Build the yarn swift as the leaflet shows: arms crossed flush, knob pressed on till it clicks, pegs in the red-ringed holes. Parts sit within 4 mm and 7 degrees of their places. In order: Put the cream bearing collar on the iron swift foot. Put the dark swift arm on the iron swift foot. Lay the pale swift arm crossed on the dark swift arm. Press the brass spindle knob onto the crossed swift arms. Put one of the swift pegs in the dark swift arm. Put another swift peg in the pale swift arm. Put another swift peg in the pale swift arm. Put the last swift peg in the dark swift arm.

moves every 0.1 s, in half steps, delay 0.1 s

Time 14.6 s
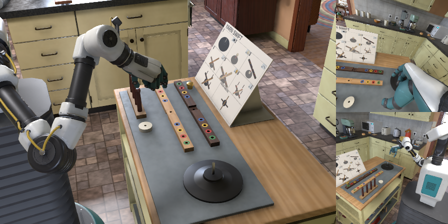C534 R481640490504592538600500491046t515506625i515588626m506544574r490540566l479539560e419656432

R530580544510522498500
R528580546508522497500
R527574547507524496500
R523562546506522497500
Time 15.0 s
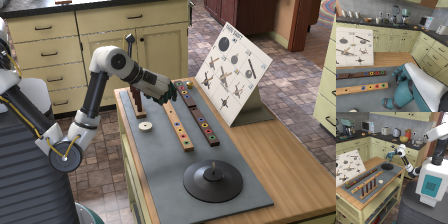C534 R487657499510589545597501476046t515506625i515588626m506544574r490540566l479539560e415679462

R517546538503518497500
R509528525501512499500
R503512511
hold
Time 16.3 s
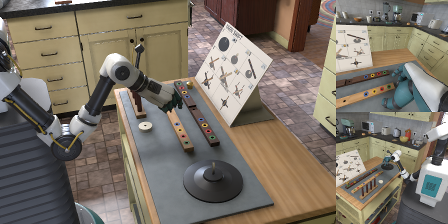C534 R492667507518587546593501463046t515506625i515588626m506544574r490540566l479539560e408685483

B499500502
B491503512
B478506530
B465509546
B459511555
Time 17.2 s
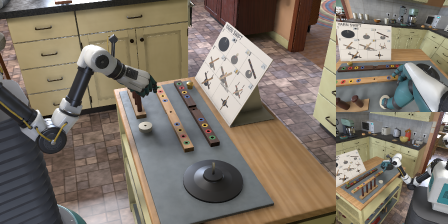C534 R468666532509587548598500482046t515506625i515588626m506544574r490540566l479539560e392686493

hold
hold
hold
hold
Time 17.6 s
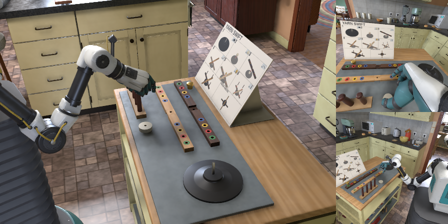C534 R469668534507587548599501484046t515506625i515588626m506544574r490540566l479539560e391685493

hold
hold
hold
hold
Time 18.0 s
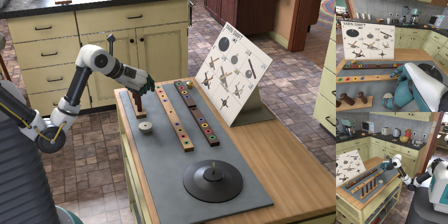C534 R468667534508587548599500484046t515506625i515588626m506544574r490540566l479539560e391685493

hold
hold
R497510500
R497526500
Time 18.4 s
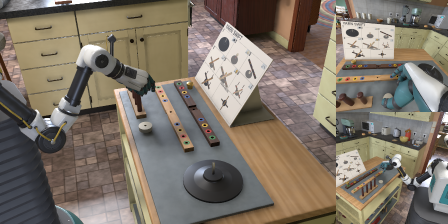C534 R468667534507587548599501484046t515506625i515588626m506544574r490540566l479539560e391685493

R499550499
R499564499
R499578499
R499584499
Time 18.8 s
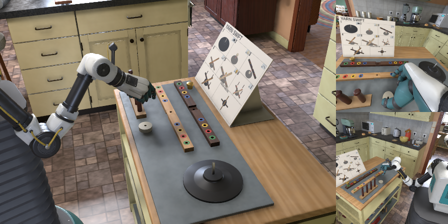C534 R468677534507587548599501484046t515506625i515588626m506544574r490540566l479539560e386689489

R499586499
R499586499499498499500
R499582499
R499574499
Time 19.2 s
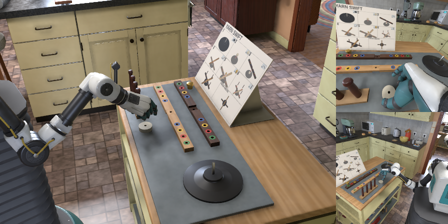C534 R469694534507587548599501484046t515506625i515588626m506544574r490540566l479539560e377692484

R499556499
R499538501
R499520501
hold
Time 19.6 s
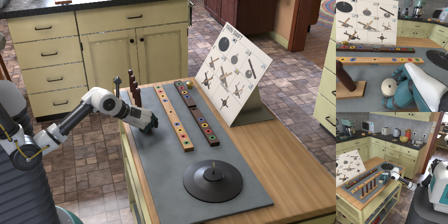C534 R469707533507588548599500485046t515506625i515588626m506544574r490540566l479539560e372694482

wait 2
Rt500504500i501496500
hold
Ri500496500
Rt500503500i500496500
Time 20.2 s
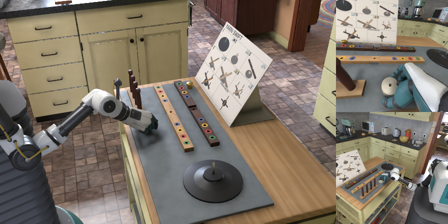C534 R469708533507588548599500485040t515509625i515585626m506544574r490540566l479539560e372694482

Rt500503500i500496500
Rt500503500i500496500
Rt500503500i500496500
Rt500503500i500495500
Rt500503500i500495500
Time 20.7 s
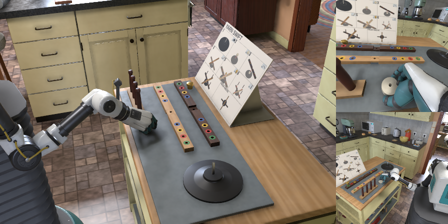C534 R469708533507588548599500485034t515512625i515579626m506544574r490540566l479539560e372694482

Rt500504500i500495500
Rt499500500i500499500
Rt500510499i501490498m500500499r500500499l500500499
Rt501521496i502480495m500500497r500500497l501500497
Rt502528494i503473493
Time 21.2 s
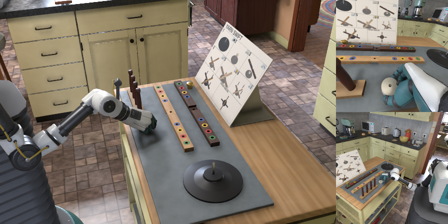C534 R469708533507588548599500485031t515514625i515575625m506544573r490540565l479539559e372694482

R497488500m500500497r500500497
R497472500t502529494i503473493m501500497r500500497l501500497
R501450499m501500497
R508428497t502528493m500500497r500500497
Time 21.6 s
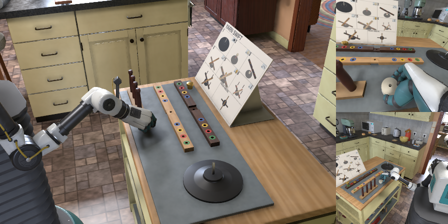C534 R469705533507587548599500485029t515515625i516575625m506544569r490540562l479539556e372694482

R519412491500498500500m500500497r500500497l500500498
R533400482
R547398473500496500500i503472492m500500497r500501498l500501498
R558406467500494500500
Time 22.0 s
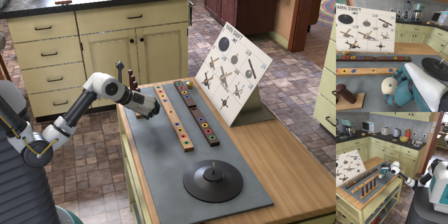C534 R474688531507587548599500486029t515516624i515575625m506544566r490540559l479539553e383690481

R568416462
R575422458500496500500m500501498r499501499l500501499
R579430453501496499500
R583438449
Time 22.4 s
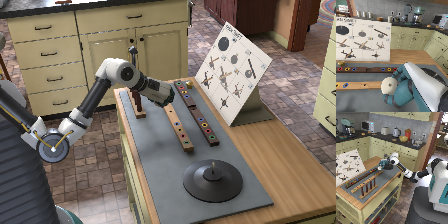C534 R488672523505587548599501489029t516516624i514575625m506545563r490541557l479540552e401679472

R586446446r500501499l500501499
R589450443
R587458439499502499500
R587466436499504499500r500502499
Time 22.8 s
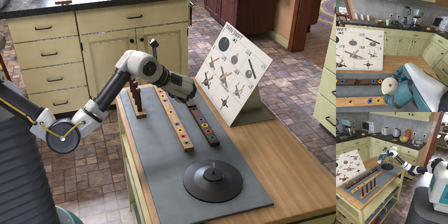C534 R506662511504587549600500490029t516516624i514575625m506545563r490542556l478542551e414666466

R583476432499510499500
R581486425499516499500
R569500420499524499500
R555514417500532497500
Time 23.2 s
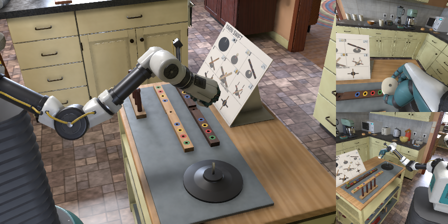C534 R524658497508587548599501483029t516516624i514575625m506545563r490543556l478542551e423654467

R538526421500538497500
R520536429499540499500
R505542439499540499500t500528494
R494546445499540499500
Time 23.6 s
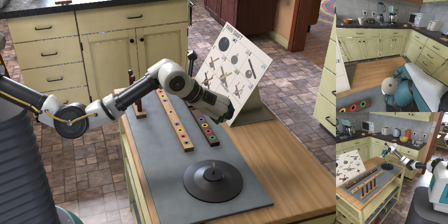C534 R532665481520587545591500459029t516516624i514575625m506545563r490543556l478542551e424652466

R488548448500540500500
R483550448500538500500
R478550450500536500500
R473552450499534499500
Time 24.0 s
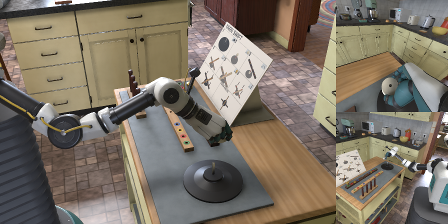C534 R530675470531587538577500436029t514516624i515575625m506545563r490543556l478542551e419658461

R472546454500528500500
R475536465500520500500
R484518479500512500500
R491506492
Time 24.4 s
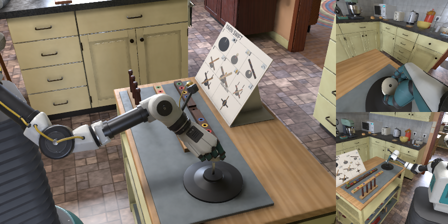C534 R526684462538587532564500423029t514516624i515575625m506545563r490543556l478542551e413663456

hold
Rt503528493
hold
R497498500
R497510500
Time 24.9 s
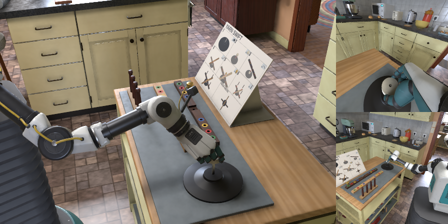C534 R525685461538587531563500423029t514516624i514575625m506545563r490543556l478542551e412663455

R497522500
R497528500
R497528500501500499500
R497536500
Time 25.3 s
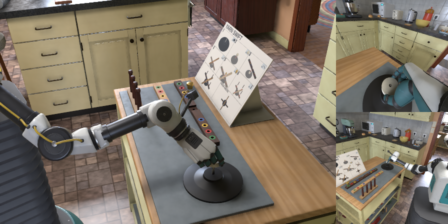C534 R526689461538587531563500423029t514516624i514575625m506545563r490543556l478542551e412665456

R496540502
R496540502
R497534500
R497520500
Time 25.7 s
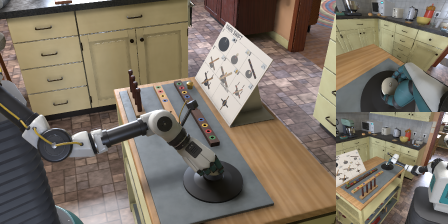C534 R525698461538587532563501423029t514516624i514575625m506545563r490543556l478542551e410667457

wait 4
R497496500t502521496i503479495
Rt501507499i501493499
Rt500499500i500501500
Rt500497500i500503500
Rt500495500i500505500
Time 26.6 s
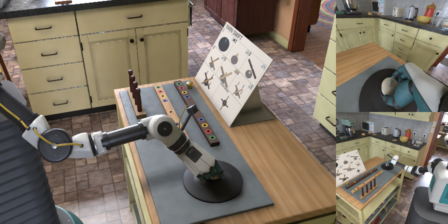C534 R526701461538587532563500423031t515514624i515576625m506545563r490543556l478542551e410668458

Rt500491500i500511500m500499505r500498504l500499504
Rt500493500i500509500m500499506r500499503l500499503
Rt500497500i500505500m500500506r500498507l501498506
R497492500m500500506r500499504l500499503
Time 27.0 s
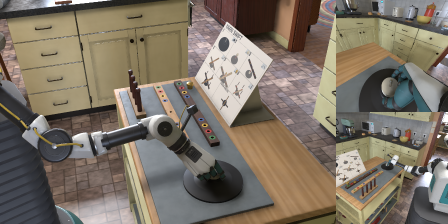C534 R526701461538587532563501423043t515507624i515586625m506544566r490542558l478541553e410668458

R493480499m500500505r500500504l500500503
R490466496t500501500m500499504r500500502l500500502
R487452499499498501500r500500502
R488442508496492504500m500500501r500500502
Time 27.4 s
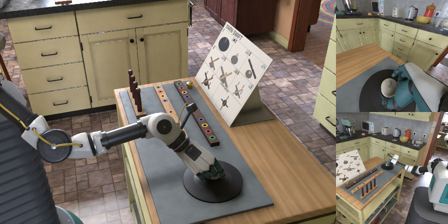C534 R525698460538587532563500423043t515507624i515587625m506544573r490541563l478540557e410667456

R488436527492482509500m500500501r500500502l501500501
R488440549489474512500r500499501
R490452567486468512500r500499501
R491468580486466512500l500499501
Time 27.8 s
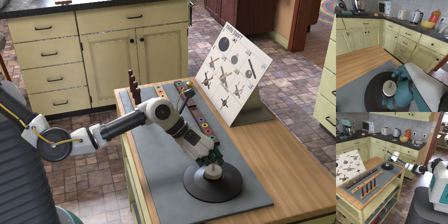C534 R523687465530590531571500430043t515507624i515587625m506543574r490541565l479540559e412664456

R495486588486464512500
R498496593485464510500
R499506595485464508500
R498512596485464508500
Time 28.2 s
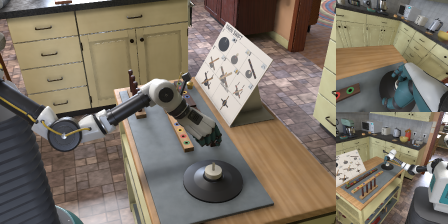C534 R522684482515595527586501449043t515507624i515587625m506543574r490540566l479539560e416664468

R499518595485464505500
R499518595483464503500
R498522593483464503500
R498522593483464503500
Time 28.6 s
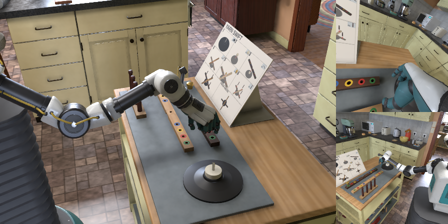C534 R522688501505598519596500472043t515507624i515587625m506543574r490540566l479539560e418663484

R496524595483464501500
R496522592483464501500
R495522588484466499500
R496518578487470499500
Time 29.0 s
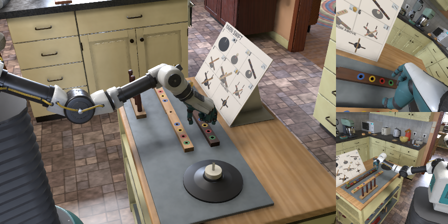C534 R521694519500600508600500497043t515507624i515587625m506543574r490540566l479539560e419658498

R495514561491478497500
R496508543494484497500
R495504520
R497498506
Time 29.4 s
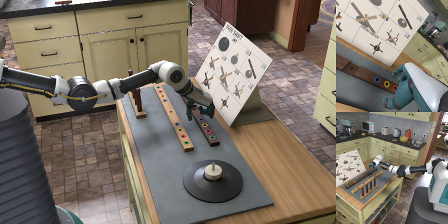C534 R521697532500600500599500514043t515507624i515587625m506543574r490540566l479539560e420653507

R499494499500500500500
hold
hold
B500500505
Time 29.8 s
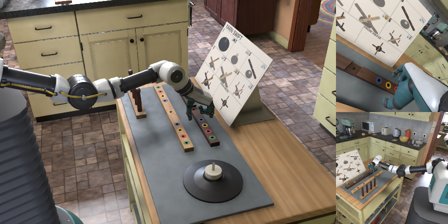C534 R521698533500600500599500515043t515507624i515587625m506543574r490540566l479539560e420653508

B501501518
R496496502 B503501533
B503501538
B502501530
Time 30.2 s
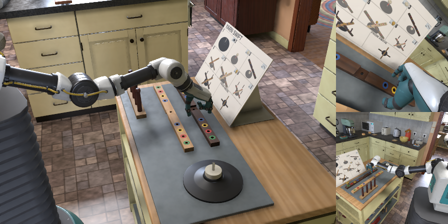C534 R520698543500600500598500521043t515507624i515587625m506543574r490540566l479539560e421653513

hold
hold
hold
hold
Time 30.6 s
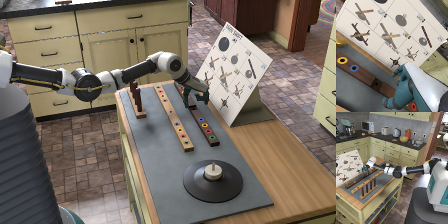C534 R519698555500600500597500526043t515507624i515587625m506543574r490540566l479539560e421653519

hold
hold
hold
hold
